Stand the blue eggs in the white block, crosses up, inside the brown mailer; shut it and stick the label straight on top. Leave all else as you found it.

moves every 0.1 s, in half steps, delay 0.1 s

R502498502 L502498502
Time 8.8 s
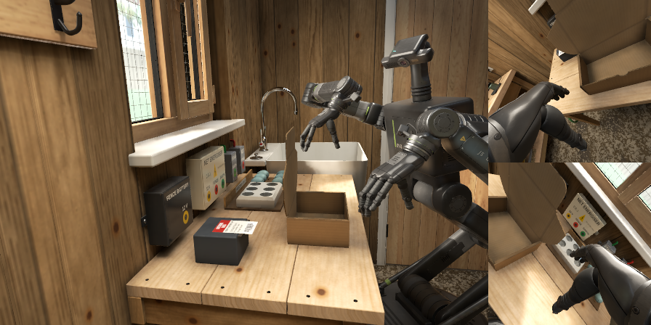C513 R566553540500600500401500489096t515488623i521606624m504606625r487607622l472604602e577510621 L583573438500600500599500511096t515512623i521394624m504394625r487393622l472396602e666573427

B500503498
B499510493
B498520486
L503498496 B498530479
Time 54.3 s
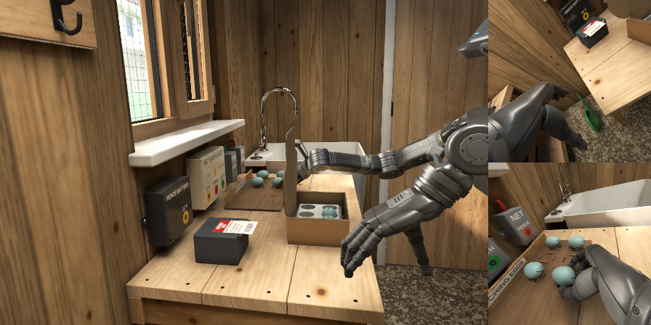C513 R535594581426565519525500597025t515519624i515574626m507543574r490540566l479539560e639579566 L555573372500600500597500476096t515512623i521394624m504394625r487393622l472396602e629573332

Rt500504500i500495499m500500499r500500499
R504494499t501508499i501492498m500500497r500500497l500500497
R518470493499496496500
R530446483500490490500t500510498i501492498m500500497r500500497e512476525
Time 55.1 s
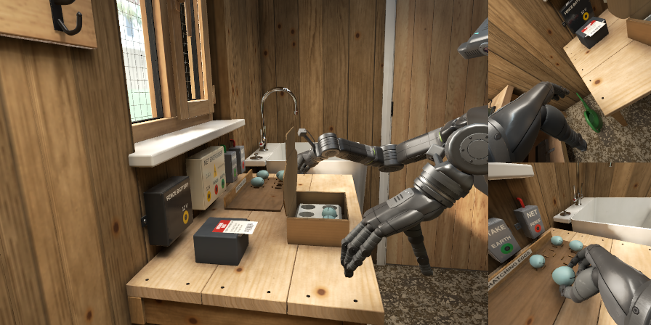C513 R542584571438578506502494600023t515520624i515572626m507544569r490540561l479540555e641572572 L555573372500600500597500476096t515512623i521394624m504394625r487393622l472396602e629573332

R535466407513420450500m500500497r500501498l500500498e493458515
R536468405516416456500e490460510
R534470403517412462500
R530470400516412466500m500501499r499501499l500501499
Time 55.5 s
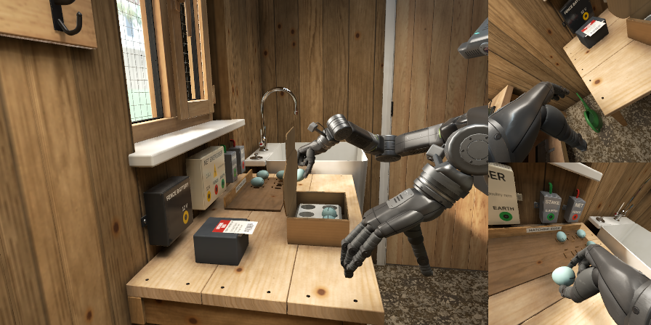C513 R551578551472595489445493583023t514520625i515572626m507544566r491540559l479540553e640563575 L555573372500600500597500476096t515512623i521394624m504394625r487393622l472396602e629573332

R529470398517410473500
R526470393518410479500
R518472389519408485500
R509476386518408491500
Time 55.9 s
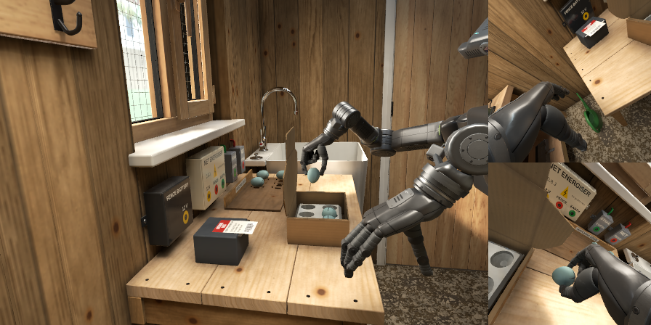C513 R558572529499600494405501531023t514520625i515572626m507545565r490541558l478541552e635558573 L555573372500600500597500476096t515512623i521394624m504394625r487393622l472396602e629573332

R497480384516408499500
R484484385515408505500e447482454
R477486394516408511500
R473490406516408515500
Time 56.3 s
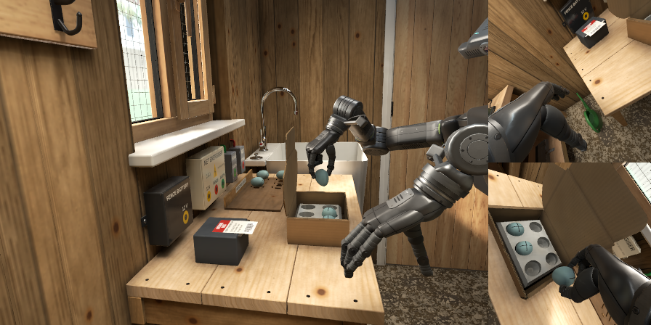C513 R558568504500600509407504464023t514520625i515572626m507545565r490541558l478541552e624554565 L555573372500600500597500476096t515512623i521394624m504394625r487393622l472396602e629573332

R471494415514410521500
R469496423511412528500
R468498429508412534500t502509498r500501499
R467500435507414538500
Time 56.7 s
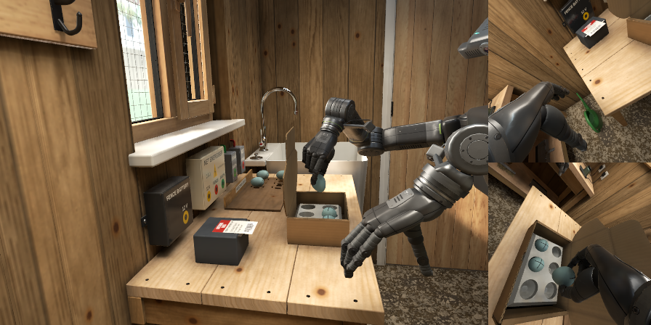C513 R551567485478597513449500414023t514520625i515572626m507545565r490541558l478541552e616553555 L555573372500600500597500476096t515512623i521394624m504394625r487393622l472396602e629573332

R465502437506416546500
R466510439504420547500t500508499
R474538455501438541500
R483562470501458531500
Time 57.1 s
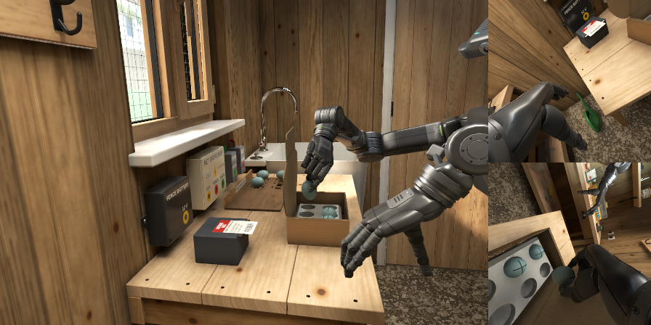C513 R542568470447585494509498400023t516520624i515572626m507545565r490542557l478541552e612558547 L555573372500600500597500476096t515512623i521394624m504394625r487393622l472396602e629573332

R494552487499480516500
R501522496
hold
R504500503
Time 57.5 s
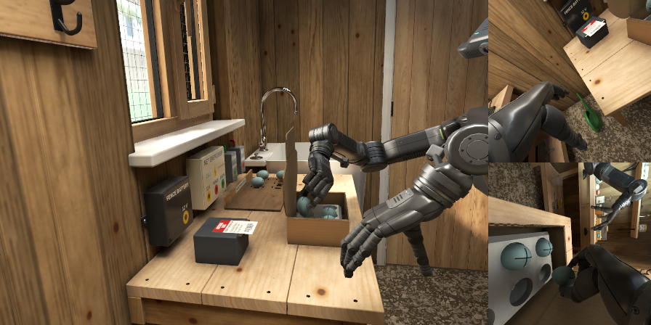C513 R539577465438576482528500404023t516520624i515572626m507545565r490542557l478541552e613565544 L555573372500600500597500476096t515512623i521394624m504394625r487393622l472396602e629573332

hold
hold
R503528505
R505554505
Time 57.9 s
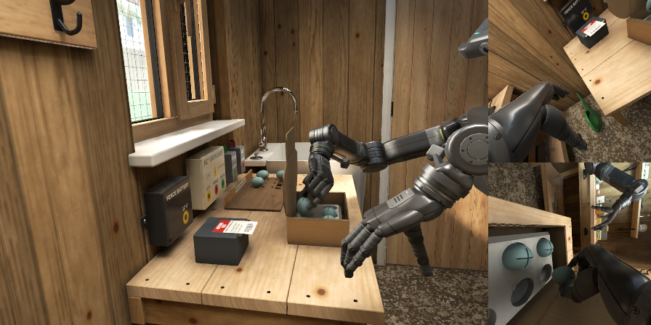C513 R539578465438576482527500404023t516520624i515572626m507545565r490542557l478541552e614565544 L555573372500600500597500476096t515512623i521394624m504394625r487393622l472396602e629573332

R503556505
R502534502
R502516502
hold
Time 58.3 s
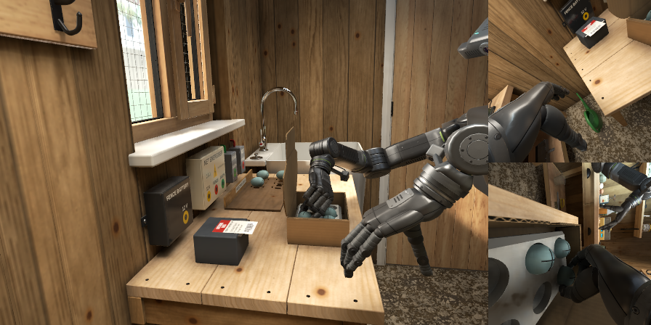C513 R540588466438577482527500404023t516520624i515572626m507545565r490542557l478541552e616571545 L555573372500600500597500476096t515512623i521394624m504394625r487393622l472396602e629573332

hold
R504500501t499506499i500493499
Rt500502500i500498500
R502500500t500499500i500501500
R502492502t501499500
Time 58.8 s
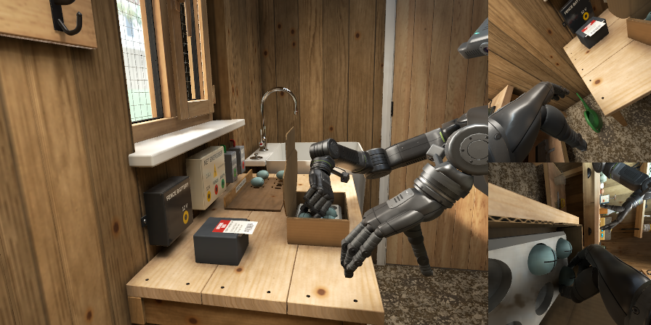C513 R540589466438577482527500404024t515520624i515572626m507545565r490542557l478541552e616572545 L555573372500600500597500476096t515512623i521394624m504394625r487393622l472396602e629573332

R506454509501506494500t501498500i501502500
R512416525500518488500t500496500i500505500m500500502r500499502l500499501e487446518
R527426554499542471500t500495500i500506500m500499505r500499504
R542462583498568457500t500497500m500500506l501497503
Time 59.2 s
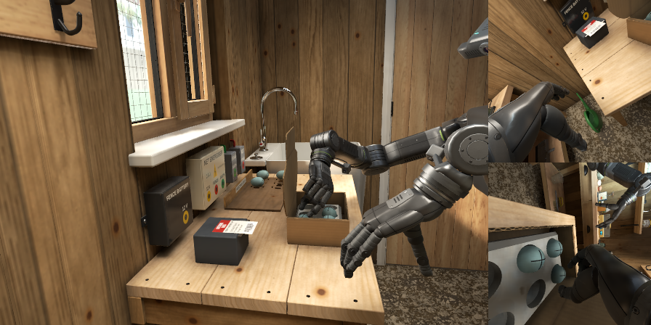C513 R540580468441579486522499402027t516517624i515575626m507545565r490542557l478541552e615566546 L555573372500600500597500476096t515512623i521394624m504394625r487393622l472396602e629573332

R545484598494582454500t500499500m500500506l501499506
R545486600491586458500m500500504r500500502
R544488602491588462500m500499503r500500502
R541490599488588467500r500500502l500500502
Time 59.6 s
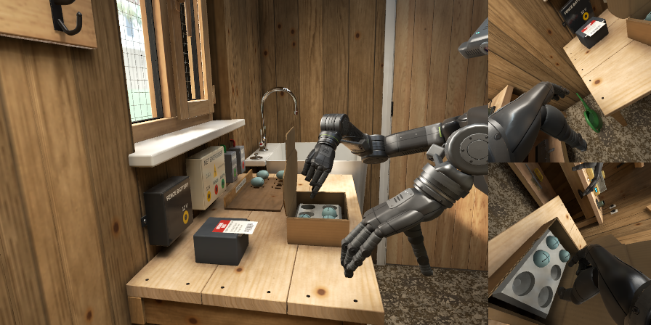C513 R550576488467594509466497406032t516514624i515579626m507544572r490541562l479539558e621560559 L555573372500600500597500476096t515512623i521394624m504394625r487393622l472396602e629573332

R537492598485592473500r500500502
R533496598484594477500r500500502
R526500594482594485500r500500502
R516502590483592491500
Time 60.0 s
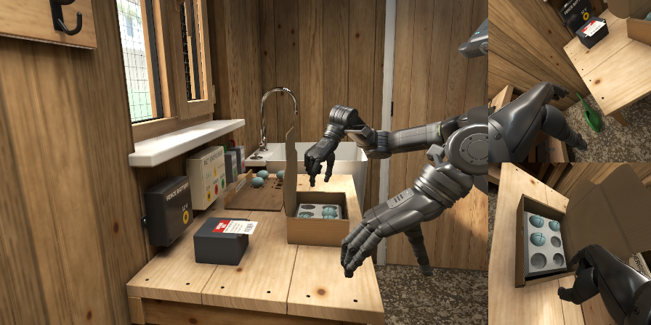C513 R559574510495599511415502447032t515515624i515579626m507543574r490541564l478539560e630559569 L555573372500600500597500476096t515512623i521394624m504394625r487393622l472396602e629573332

R502506588482594497500r500499501
R489510583481594503500e523504516
R474514587480594511500
R461512590481592517500
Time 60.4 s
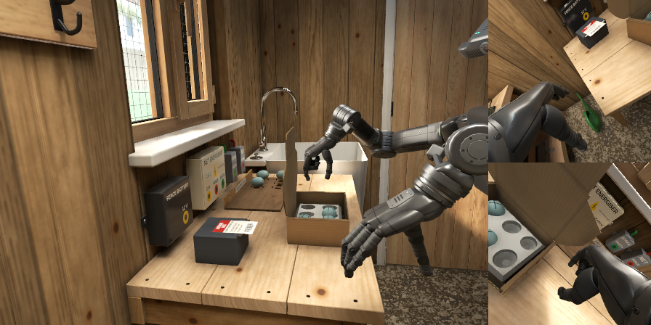C513 R559576528502600497401502513032t515515624i515579626m507543574r490540566l478539560e637560574 L555573372500600500597500476096t515512623i521394624m504394625r487393622l472396602e629573332

R450512597482590523500
R441512599480590529500
R435512598481586535500
R431512599484584542500e480522476
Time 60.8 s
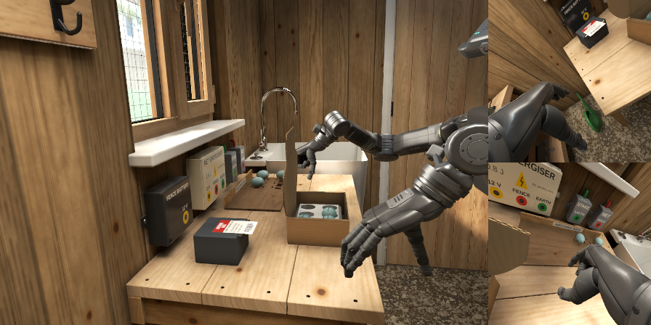C513 R548579548481597488431495572032t515515624i515579626m507543574r490540566l478539560e638564573 L555573372500600500597500476096t515512623i521394624m504394625r487393622l472396602e629573332

R427514600485582546500e473520471
R423514600486580552500e463520459
R420514601487578559500e454520449
R426514594489570559500
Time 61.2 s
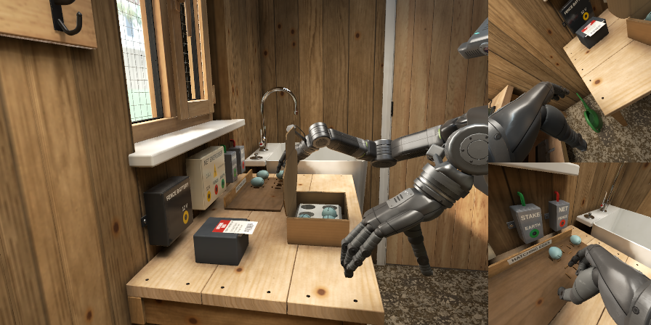C513 R531581570446584499487493599032t515515624i515579626m507543574r490540566l478539560e632568567 L555573372500600500597500476096t515512623i521394624m504394625r487393622l472396602e629573332

R450512562494546542500
R477504528498522520500
R492496509501506508500
hold
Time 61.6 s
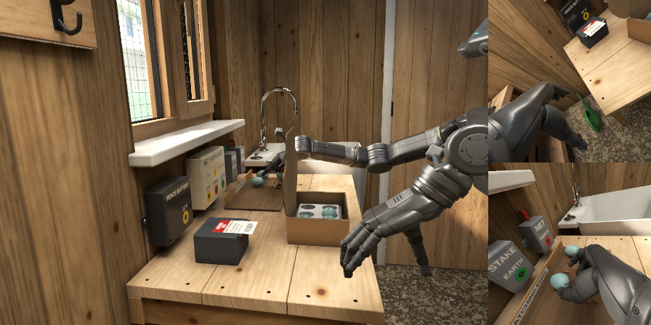C513 R519583585427565518524500597032t515515624i515579626m507543574r490540566l478539560e625570558 L555573372500600500597500476096t515512623i521394624m504394625r487393622l472396602e629573332

hold
hold
R502500500
hold
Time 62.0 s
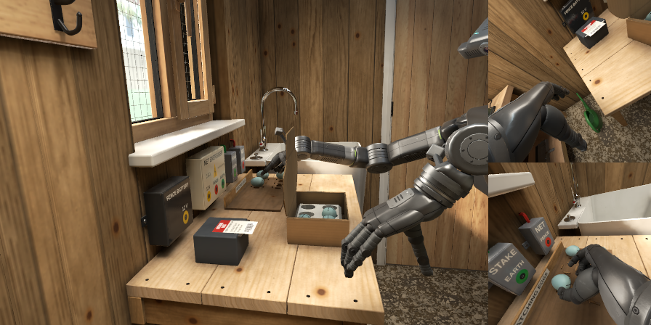C513 R518583585426564519524500597032t515515624i515579626m507543574r490540566l478539560e625570558 L555573372500600500597500476096t515512623i521394624m504394625r487393622l472396602e629573332

R495514503500502500500
R482540507498504498500
R475554506
R479548504
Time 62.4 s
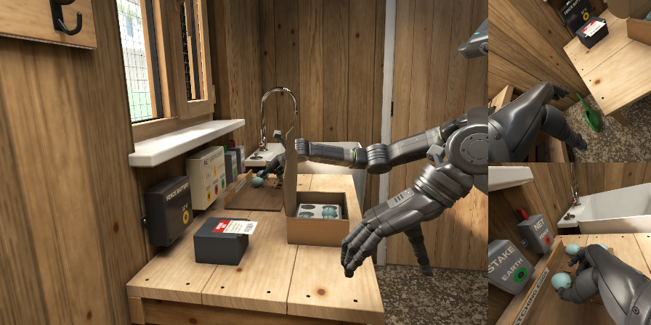C513 R517587585427565519526500597032t515515624i515579626m507543574r490540566l478539560e623570556 L555573372500600500597500476096t515512623i521394624m504394625r487393622l472396602e629573332

R489530504
hold
R502500500500500500500
hold
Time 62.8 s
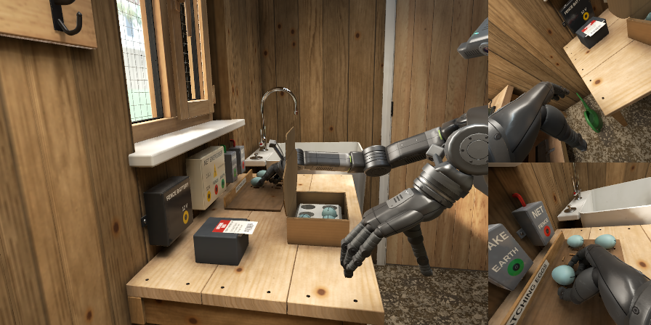C513 R513595586427565519526500597032t515515624i515579626m507543574r490540566l478539560e620571552 L555573372500600500597500476096t515512623i521394624m504394625r487393622l472396602e629573332

R502498502
hold
hold
Rt500505500i500494499
hold
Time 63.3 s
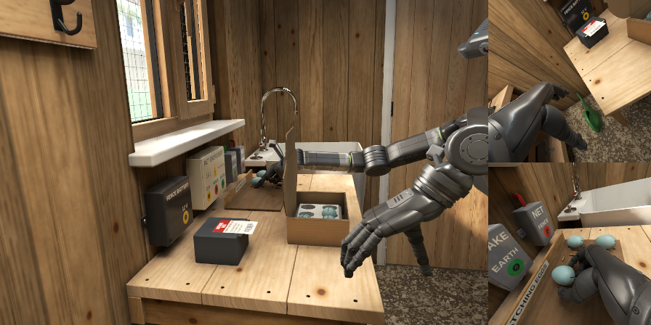C513 R513595586427565520526500597032t515515624i515579626m507543574r490540566l478539560e620571552 L555573372500600500597500476096t515512623i521394624m504394625r487393622l472396602e629573332

Rt500505500i500494500
Rt500504500i500496500
Rt499500500i500501500
Rt499503499i500496499l500500499
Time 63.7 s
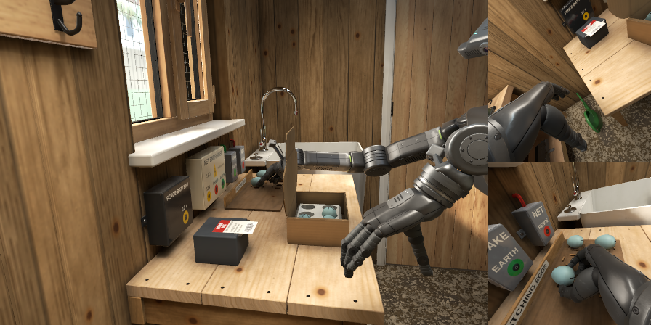C513 R513595586427565520526500597024t516519625i515574626m507543574r490540566l478539560e620571552 L555573372500600500597500476096t515512623i521394624m504394625r487393622l472396602e629573332

Rt500506499i501494499m500500497r500500497l501500497
hold
R511484498500500498500t501506499i501493499m500500497r500500497l501500497
R522460492501498496500m500500497r500500497l500500498
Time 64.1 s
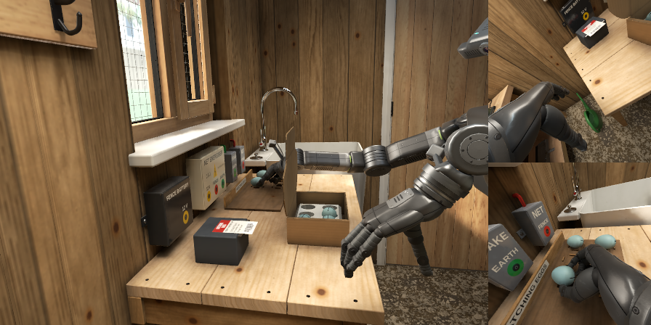C513 R513595586427565520526500597023t515520624i515573625m507543572r490540564l479539557e620571552 L555573372500600500597500476096t515512623i521394624m504394625r487393622l472396602e629573332

R540444473504484487500t501506499m500500497l500500498e529496542
R559446444512462470500i500493499m500500497r500500497l500501498e545496557
R570456419520444455500m500500497r500501498l501501498e548492558
R572464407525436450500t500507499r500501498l500501498e544484551
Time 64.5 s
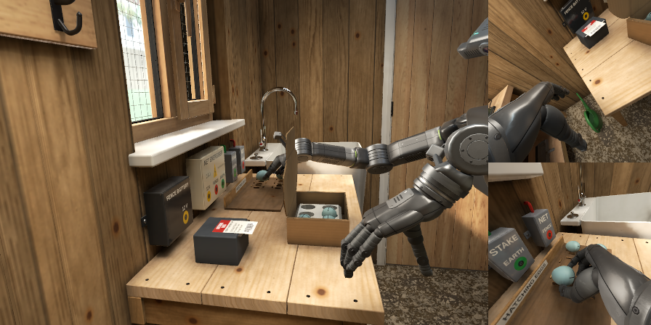C513 R521585579433573514513493599023t515520624i515573625m507543568r490540560l479540555e626570560 L555573372500600500597500476096t515512623i521394624m504394625r487393622l472396602e629573332

R573470401527432450500e535478543
R575470400529428450500m500501498r500501499l500501499e528474538
R574472398533426453500e519470530
R572470397536426458500e510468522
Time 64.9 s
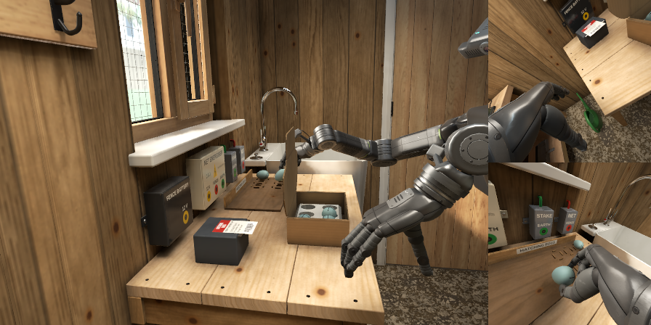C513 R537579558458591504461478589023t515520624i515572625m507544566r490541558l478541553e634566570 L555573372500600500597500476096t515512623i521394624m504394625r487393622l472396602e629573332

R570470393537424462500r499501499e501466514
R566472392539426466500e491466504
R561472387542424471500e477466494
R552472383543424473500e463464481
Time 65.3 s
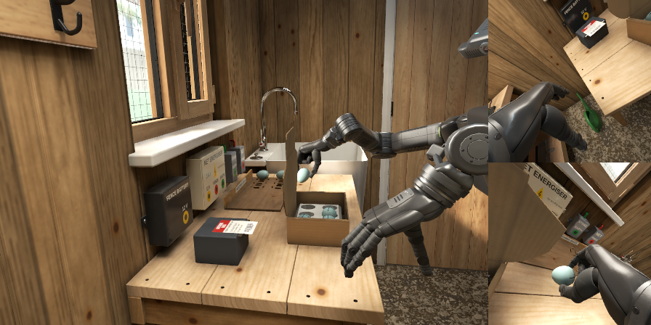C513 R553574537480597515416475548023t515520624i515572625m507544564r490542558l478541552e635560573 L555573372500600500597500476096t515512623i521394624m504394625r487393622l472396602e629573332

R528474379547424478500e446462464
R494474379548426482500e432460447
R466484386547426486500e434462439
R445492402548426491500e445464443
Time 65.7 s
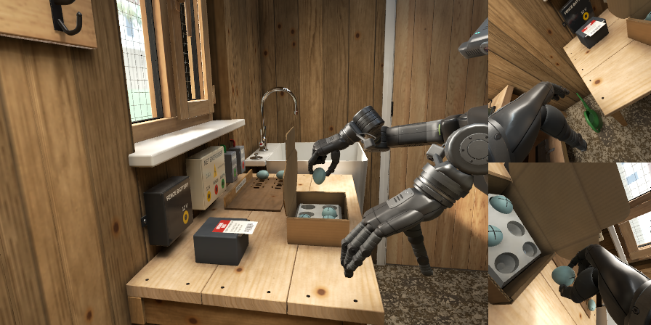C513 R559569513481591538402484489023t515520624i515572625m507544564r490542558l478541552e624552565 L555573372500600500597500476096t515512623i521394624m504394625r487393622l472396602e629573332

R447516431542438495500e465482459
R461548456529456499500e482510476
R479556480514476501500e496524491
R493538495506490501500e502518498
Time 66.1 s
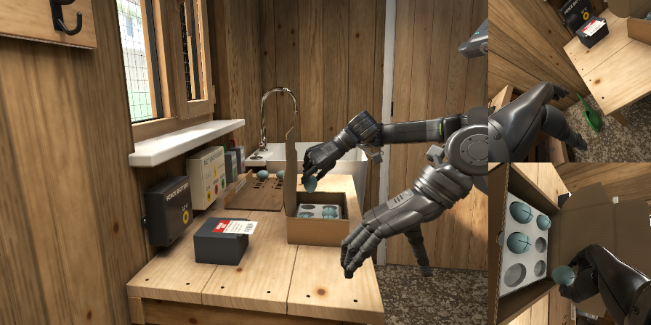C513 R548572497465578552416499445023t515520624i515572625m507544564r490542558l478541552e616548556 L555573371500600500597500476096t515512623i521394624m504394625r487393622l472396602e629573332

R500512500
hold
hold
hold
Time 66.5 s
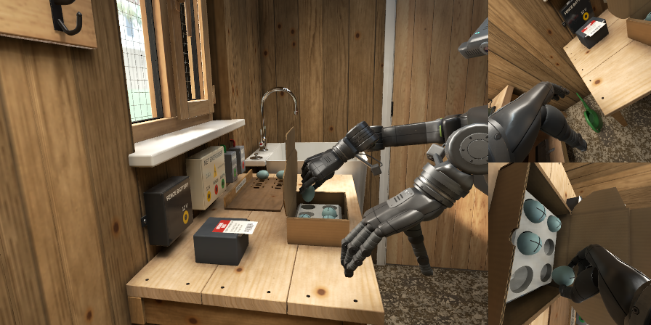C513 R547577496462576553419501441023t515520624i515572625m507544564r490542558l478541552e616550556 L555573372500600500597500476096t515512623i521394624m504394625r487393622l472396602e629573332

hold
R504528503
R504556503
R504556503
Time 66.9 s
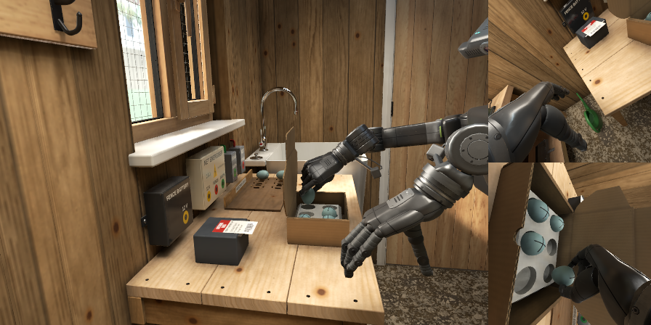C513 R547582496463577552419501442023t515520624i515572625m507544564r490542558l478541552e616552556 L555573372500600500597500476096t515512623i521394624m504394625r487393622l472396602e629573332

R502536502
R502516500
hold
R502498500
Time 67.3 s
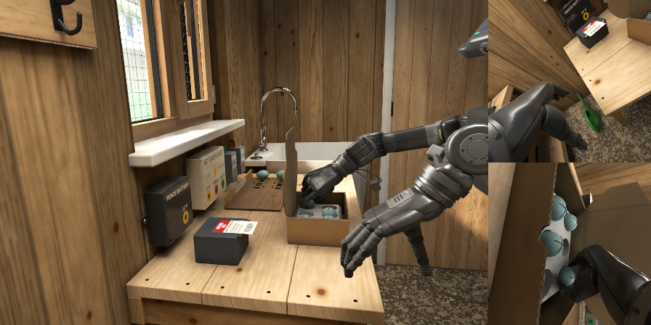C513 R547589496463576552419500442023t515520624i515572625m507544564r490542558l478541552e618557556 L555573372500600500597500476096t515512623i521394624m504394625r487393622l472396602e629573332

hold
Rt500505499i501495499
Rt500502500i500498500
R502498502t500499500i500501500
R502500500t500499500i500501500
R504494503t500498500i500502500
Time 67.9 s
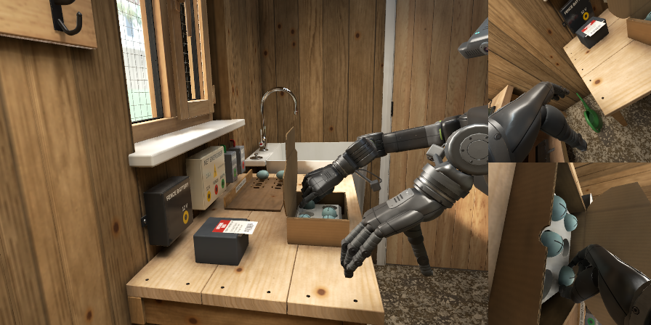C513 R547589496463576552419500441025t515519624i515573625m507544564r490542558l478541552e618557556 L555573372500600500597500476096t515512623i521394624m504394625r487393622l472396602e629573332

R506456509496504501500t500497500i500503500
R512416523489512502500t500496500i500505500m500500502r500499502l500499501e499460514
R530420558475534504500m500499505r500498503l500500503e520470536
R548448596460554505500m500499507r501497504l501498505e548496558
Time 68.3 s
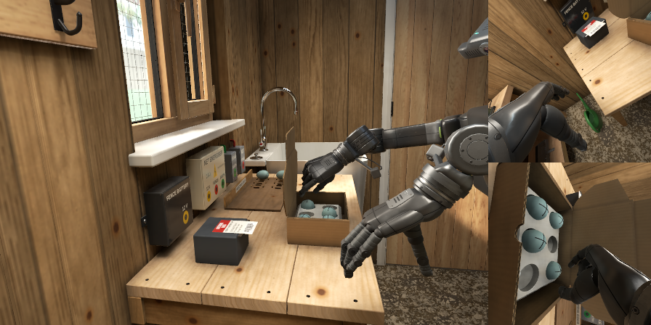C513 R548578499465579550415496447030t515516624i515578625m507544566r490541559l478541553e618553558 L555573372500600500597500476096t515512623i521394624m504394625r487393622l472396602e629573332

R555468624452568509500m500500506r501498503l501499504
R550482629451572513500m500500504r500500502l500500502
R536498635450574517500m500500503r500500502l500500502
R522510636451576522500e584524552
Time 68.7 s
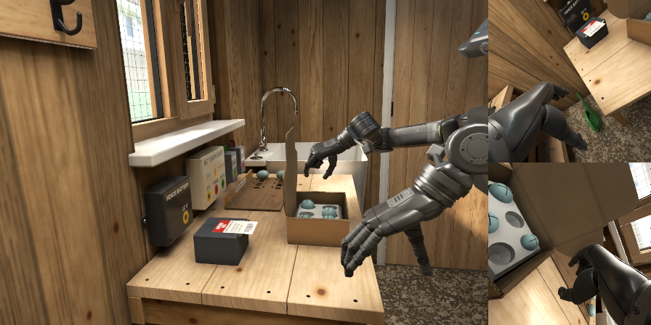C513 R559573524479592533402479498031t515515624i515579625m507543573r490539563l478540557e631555571 L555573372500600500597500476096t515512623i521394624m504394625r487393622l472396602e629573332

R510522634453574526500r500500502e582524543
R502530635456572531500e577526534
R494536633457570533500l500499501e569528525
R490534634459570537500r500501501e558526515
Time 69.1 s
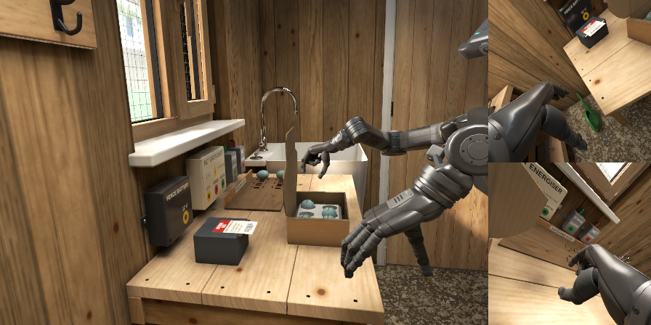C513 R560579552473595512422471556031t515515624i515579625m507543574r490539565l479540559e649561581 L555573372500600500597500476096t515512623i521394624m504394625r487393622l472396602e629573332

R488528632460570541500e547524509
R485522629463570546500r500501501e534524502
R481514627464568550500e519526495
R479510628466566555500e508530491
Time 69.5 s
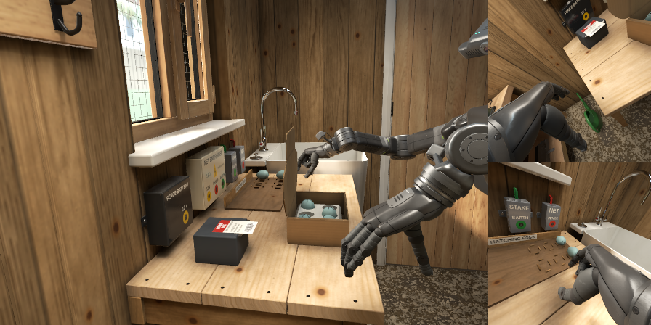C513 R555584580448585505470477593031t515515624i515579625m507543574r490540566l478539560e659566583 L555573372500600500597500476096t515512623i521394624m504394625r487393622l472396602e629573332

R477504626469564559500e493532484
R476500618473562558500e479532480
R484496578482542541500
R492498533492518519500
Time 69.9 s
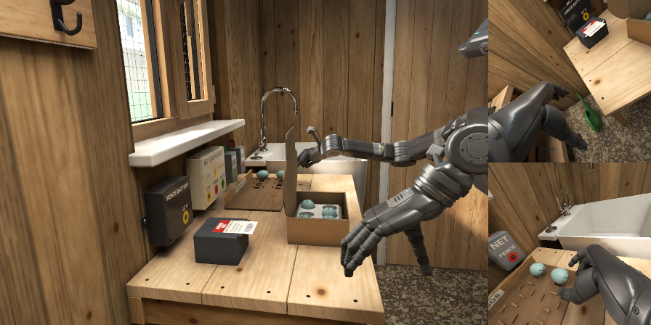C513 R549584606423561518520497598031t515515624i515579625m507543574r490540566l478539560e659572581 L555573372500600500597500476096t515512623i521394624m504394625r487393622l472396602e629573332

R497494508497506508500
hold
hold
hold
hold
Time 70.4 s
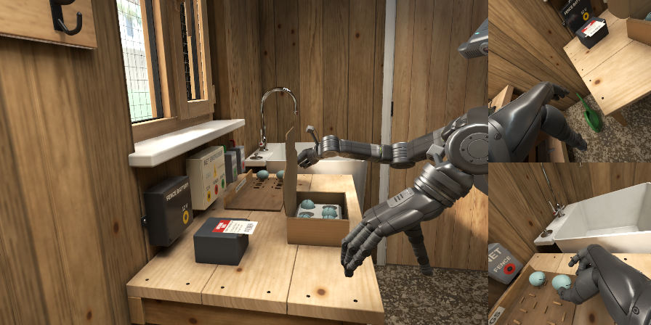C513 R548584608420557520525501597031t515515624i515579625m507543574r490540566l478539560e657573579 L555573372500600500597500476096t515512623i521394624m504394625r487393622l472396602e629573332

hold
R502498498
R503498496
hold
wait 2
